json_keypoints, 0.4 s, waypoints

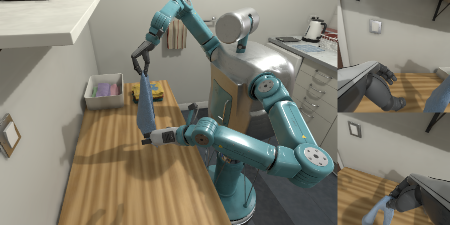R 511 -35 402, -5 37 -93, 94 -29 -17, 0, tips 15 39 125, 22 50 126, 4 46 125. L 511 228 271, 7 -76 -64, -100 -9 0, 47, tips 15 -16 124, 21 -78 125, 4 -78 125. Base. Camera 613 806 772, -21 -80 -56, -97 25 0
{"right": {"points": [517.1, -79.8, 513.1, 501.5, -32.1, 403.7, 520.4, -37.8, 400.3], "thumb": [15.2, 38.9, 125.3], "index": [22.0, 50.2, 125.7], "middle": [4.2, 46.1, 124.9]}, "left": {"points": [503.2, 319.6, 347.8, 477.7, 224.9, 270.9, 544.5, 230.7, 270.9], "thumb": [15.2, -15.7, 124.2], "index": [21.2, -77.7, 125.1], "middle": [4.0, -77.7, 124.8]}, "base": [0.0, 0.0, 0.000]}

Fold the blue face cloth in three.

{"right": {"points": [517.1, -79.8, 513.3, 501.5, -32.1, 403.8, 520.4, -37.8, 400.4], "thumb": [20.6, 82.4, 99.8], "index": [18.1, 22.0, 109.4], "middle": [6.0, 33.0, 116.0]}, "left": {"points": [503.2, 319.6, 347.8, 477.5, 224.9, 270.9, 544.6, 230.7, 270.9], "thumb": [15.6, -15.4, 124.8], "index": [21.2, -77.5, 125.0], "middle": [4.0, -77.5, 124.8]}, "base": [0.0, -0.2, 0.000]}
